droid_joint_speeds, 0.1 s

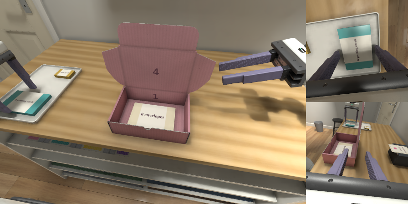R joints 71 58 -62 90 -37 68 -68, 488 -126 155, -1 94 -34, 100 1 0, 50. L joints 126 83 -119 93 -86 97 -81, 396 523 40, 0 0 -100, -100 -2 0, 103. Torso joints 214. Base. Head 10 48. Camera 148 14 381, 66 12 -74, 17 -98 0

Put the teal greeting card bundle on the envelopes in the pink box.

[0.00, 0.00, 0.00, 0.00, 0.00, 0.00, 0.00, 0.61, -0.08, 0.01, -0.03, 0.04, -0.02, -0.11, 0.03, 0.19, 0.000, 0.000, 0.000, 0.00, 0.00, 0.00]
